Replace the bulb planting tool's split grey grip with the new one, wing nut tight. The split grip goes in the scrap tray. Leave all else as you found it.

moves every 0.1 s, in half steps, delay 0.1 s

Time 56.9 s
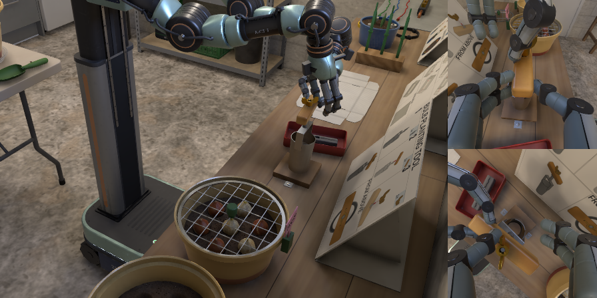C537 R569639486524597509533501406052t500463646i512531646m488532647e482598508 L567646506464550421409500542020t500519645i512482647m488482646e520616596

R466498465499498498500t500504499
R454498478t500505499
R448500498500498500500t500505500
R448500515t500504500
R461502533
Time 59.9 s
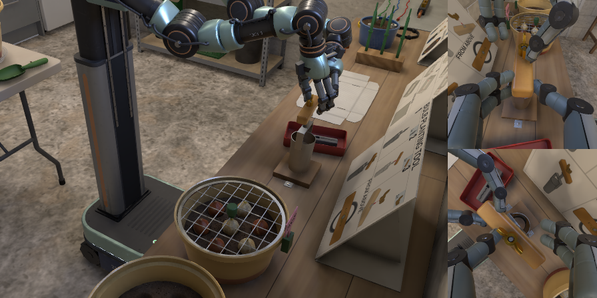C537 R564639491523597511542500409051t500464646i512531646m488532647e479605512 L567646507464550421409500542020t500519645i512482647m488482646e520616596

Rt500500499i500496500m500496500 Lt500475489i500522490m500520491
R491498505499502498500i500488500m500488500 Lt500469484i500527487m500525488
R486498509498504501500t500501500m500488500 Lt500468483i500528486m500526487
R487500511495500508500t500500501i500488500m500488500
R493498511491492516500t500501500i500495500m500495500
R497498510489488521500t500511498i500495498m500494498
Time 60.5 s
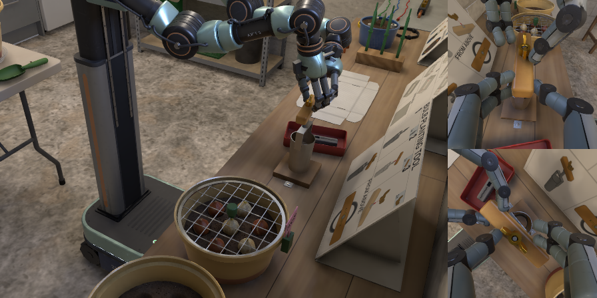C537 R563639492521597509541500409039t500464646i512520646m488521647e479606514 L566646507464550421409500542019t500519645i512483647m488483646e520616596

R496498508489488521500t500504500i500497500m500496500
R497498510489488521500t500510500i500496500m500495500
R497498510490488521500t500510501m500501500
R496498508494492513500t500511500i500497500m500500499
Rt500512500
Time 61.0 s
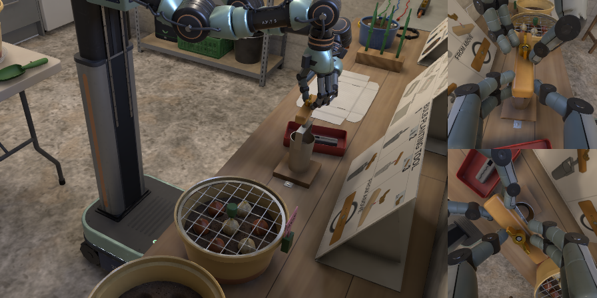C537 R562640494502600501551500414024t500475645i512515646m488518648e485594515 L566646507463550421409500542019t500519645i512483647m488483646e520616596

Rt500503498i500497499m500492498
R496498501500502500500t500502498i500497499m500490498
R498498501500516500500t500504498i500494499m500489498
R498496501500532500500t500506498i500494498m500492498
R498496501499540498500t500507498i500495499
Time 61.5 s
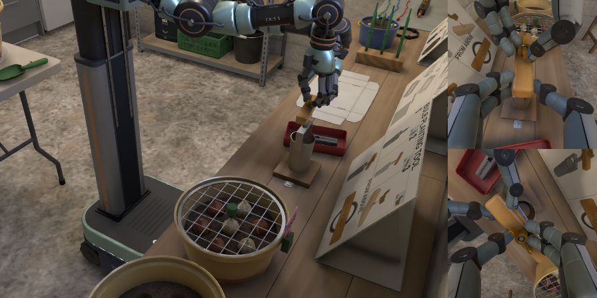C537 R562640495499600500546500411013t500481645i512509645m488513646e486592515 L567646507464550421409500542019t500519645i512483647m488483646e520616596

R496496499499542498500t500508497i500496499m500492498
R496496499499542498500t500509497i500497499m500491497
R496496499500540500500t500510497i500497499m500490497
R497496499500540500500t500510496i500497499m500489496
R497496499500540500500t500511496i500496499m500487496
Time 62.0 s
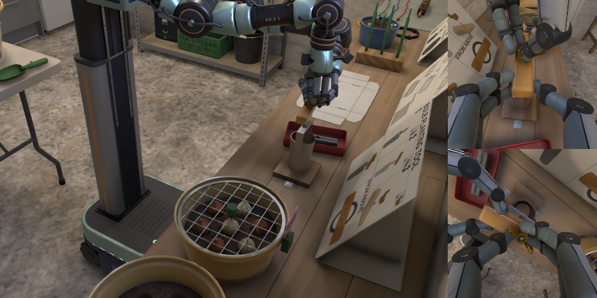C537 R562640494500600500514500401009t500483645i512504644m488513647e486592515 L567646507464550421409500542019t500519645i512483647m488483646e520616596

R497496499499542498500t500512495m500486495
R496496499499542498500t500513495i500497499m500485495
R496496499499542498500t500514495i500497499m500484494
R496496499500542500500t500515494i500497499m500483493
R496498499500542500500t500514494
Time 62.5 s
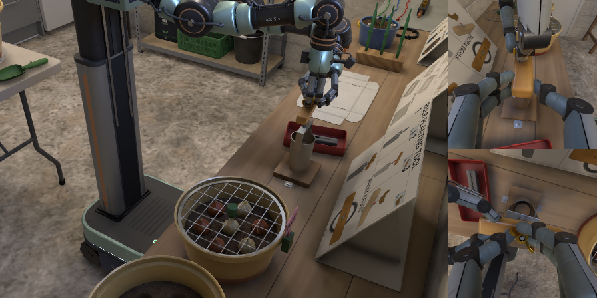C537 R562640494500600500475499403006t500484645i512499642m488514647e486592514 L567646507464550421409500542019t500519645i512482647m488482646e520615596

R497498499499542498500t500511495i500501500m500485494 Lm500526488
R496498499499542498500t500509497i500503502m500486495
R496498499501544497500t500507497i500504502m500487495
R496498499502544499500
R495498498500544500500t500507498i500503501m500487496
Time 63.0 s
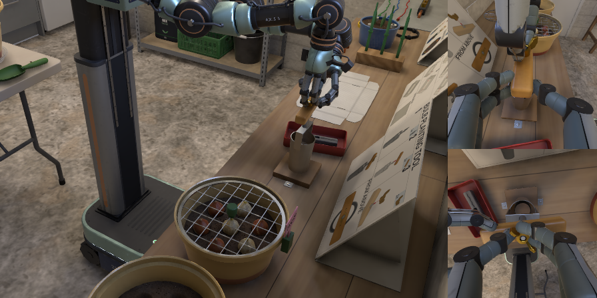C537 R562640493500600500445500416007t500483645i512500643m488515648e486592514 L567646507464550421409500542019t500518645i512482647m488482646e520615596

R495498498499544498500t500507498
R496498499499542498500i500501500m500486495 Lt500471484i500529486m500528486
R496498499499534498500m500486495
R497498499500524500500t500507497
R497498499500518500500
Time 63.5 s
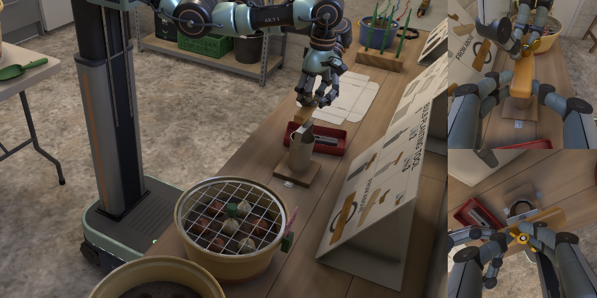C537 R562639493500600500421500439010t500482646i512503644m488515648e485593514 L567646506464550421409501542019t500517644i512481647m488480647e520615596

R497498499499518498500 Lt500472486i500531486m500530486
R496498499499518498500
R496498499499518498500t500508497i500499500m500485495
R497498499499518498500t500509497m500484494
R497498499499518498500
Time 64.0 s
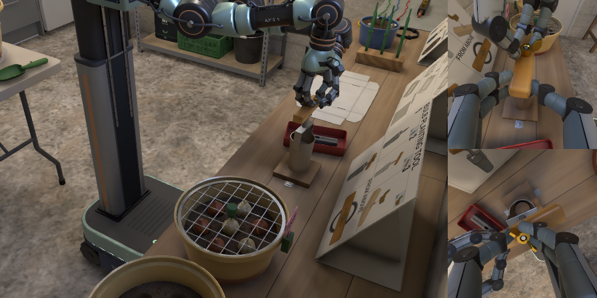C537 R561639493499600500414499449010t500482645i512503644m488516648e485593514 L567646506464550421409501542019t500516644i512481647m488479647e521615596

R497498499499520498500
R497498499499520498500t500508497 Lt500474487i500532485m500532485
R497498499499520498500
R497498499499518498500t500507497i500501500m500484494
R497498499499518498500
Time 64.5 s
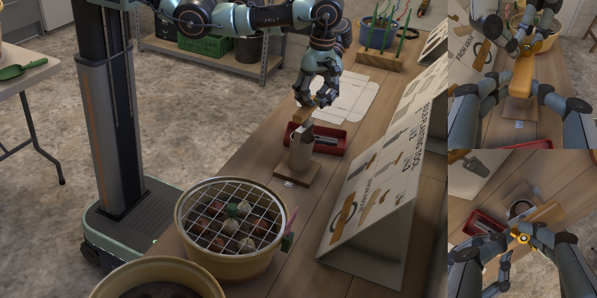C537 R561639493499600500408499461010t500483645i512502644m488517648e485593514 L567646506464550421409501543019t500516644i512480648m488479647e521615596

R497498499499520498500
R497498499499520498500
R497498499499520498500t500508497i500498499m500482493
R497498499499520498500t500509497m500481493
R497498499499520498500
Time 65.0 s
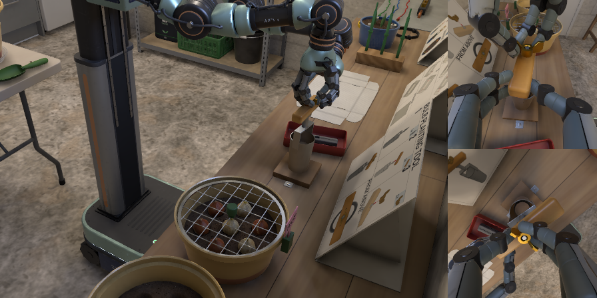C537 R561639493499600500404499472010t500483645i512502643m488517648e485593514 L567646506464550421410501543019t500516644i512480648m488479647e521615596

R497498497499520498500m500480493 Lt500475488i500532484m500533483
R494498502500498500500 L496496501500500500500
hold
hold
hold
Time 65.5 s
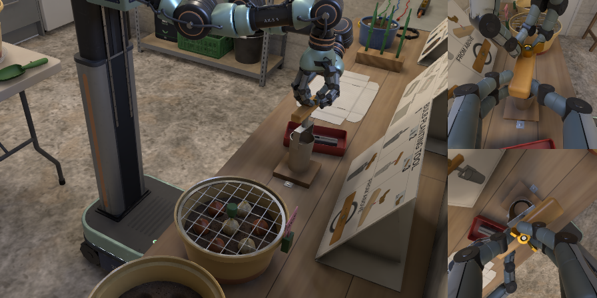C537 R561639493499600500404499472009t500483645i512501643m488516648e485593514 L567646506463550422410502544019t500516644i512481648m488479647e521614596

hold
L496496501500500500500
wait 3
Rt500507498m500484494 Lt500478490i500528487m500528487
Rt500503499m500493498 Lt500491497i500512496m500513496
Rt500499500i500501500m500501500 Lt500501500i500499500m500499500
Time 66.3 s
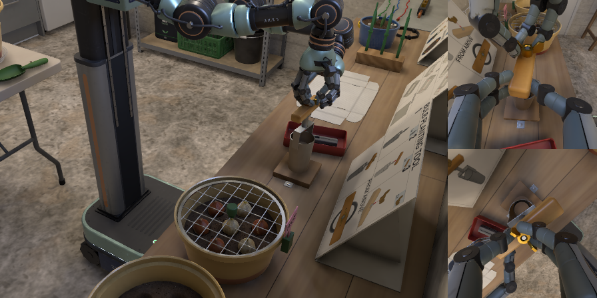C537 R561639493499600500404499473009t500483645i512501643m488516648e485593514 L567646506463550422411503545019t500516644i512480648m488479647e522614595

Rt500498500i500502500m500502500 Lt500502500i500498500m500498500
R496498501t500497500i500504500m500503500 Lt500503500i500497500m500498500
Rt500496500i500505501m500503500 Lt500504500i500497499m500497499
Rt500489500i500518503m500510499 Lt500512501i500490499m500491499
Rt500482499i500524503m500515498 Lt500516501i500487499m500487499
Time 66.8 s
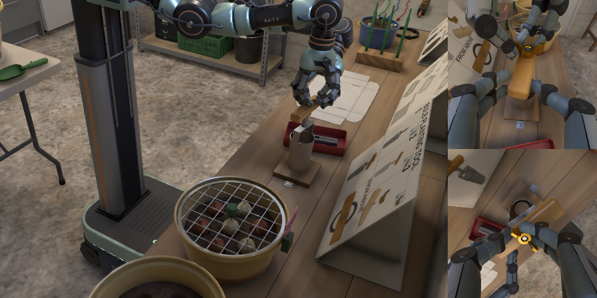C537 R561639493499600500403499474017t500479645i512505643m488520648e485593514 L567646506463550422410502544028t500521644i512476648m488475647e521614595

Rt500488500i500522502m500512498 Lm500491499
Rt500497500i500514501m500505499
Lm500499500
Rm500498500 Lt500502500
hold
R496494501
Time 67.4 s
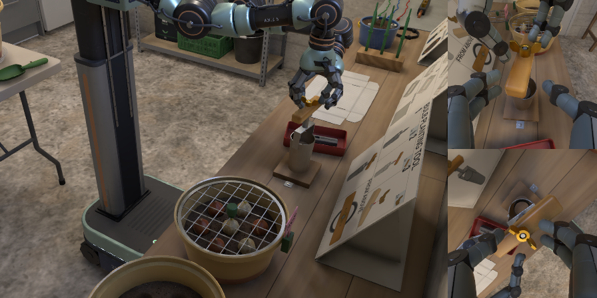C537 R561639493499600500403499474045t500468645i512530646m488531646e485593514 L567646506463550422410502544055t500536645i512464647m488464647e521614595

R496492501
R496484501 L497498503
R494478500499498498500 L498496505500498500500
R490470497500494494500 L500492513
R485468495500490489500 L503486520
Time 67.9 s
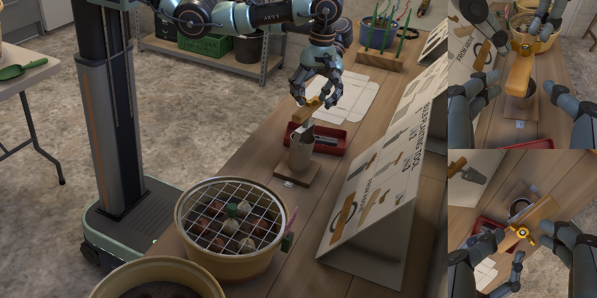C537 R561635493501600500404501473045t500468645i512530646m488531646e485594515 L568646507464550421410502543055t500536645i512464647m488464647e521615596

R477466489500482483500 L508480529
R469464486497474475500 L511474536
R463464481494466470500 L513470546
R458466479488462468500 L511466553
R455470476483460466500 L507466559
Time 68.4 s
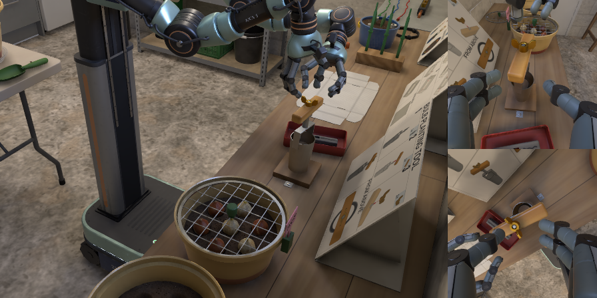C537 R555627489521598499414518453045t500468645i512530646m488531646e479606517 L571640516464550421410502543055t500536645i512464647m488464647e522617601

R453472477479460465500 L504466558
R455476476473462467500 L502470552
R458482477469462469500 L501476544
R458490477466462470500 L499484528
R460494476463464473500
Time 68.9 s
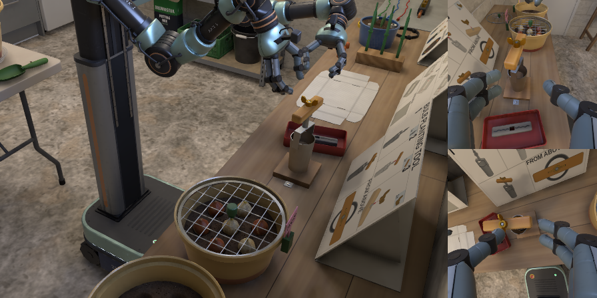C537 R544621482553584490446524419045t500468645i512530646m488531646e463625520 L572633530464550421410502543055t500536645i512464647m488464647e523620611

R460496478461468476500
R465498481463472479500
R471502485466476483500
R476504487472480487500
R485502493482488492500
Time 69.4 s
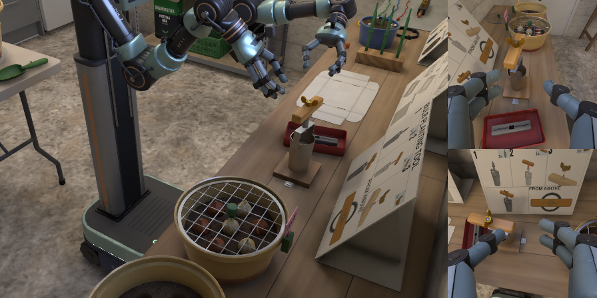C537 R536621477570568481471503404045t500468645i512530646m488531646e447636520 L572633530464550421410502543055t500536645i512464647m488464647e523620611

hold
R498498501
R498498501500500500500
hold
hold
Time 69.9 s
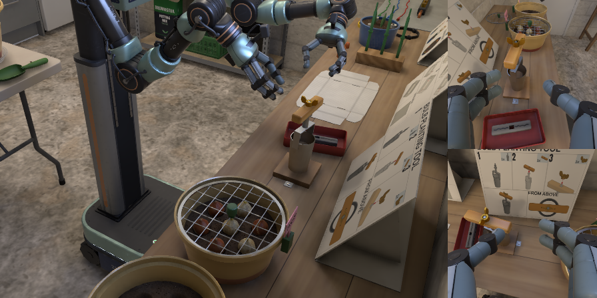C537 R535621477572567480473500404045t500468645i512530646m488531646e445637520 L572633530464550421410502543055t500536645i512464647m488464647e523620611

hold
hold
hold
hold
hold
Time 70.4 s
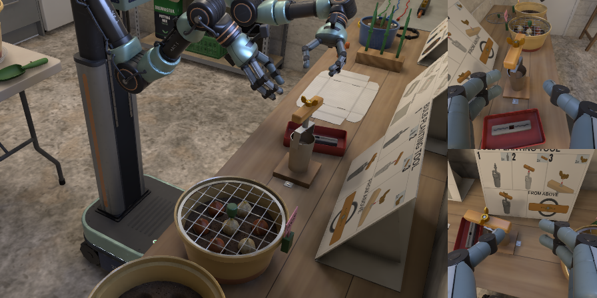C537 R535621477572567480473501404045t500468645i512530646m488531646e445637520 L572633530464550421410502543055t500536645i512464647m488464647e523620611

hold
hold
hold
hold
hold
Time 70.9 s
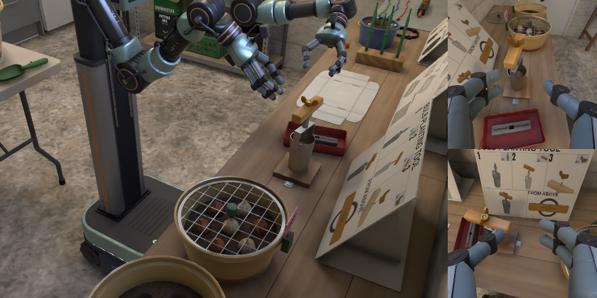C537 R535621477572567480473501404045t500468645i512530646m488531646e445637520 L572633530464550421410502543055t500536645i512464647m488464647e523620611

done
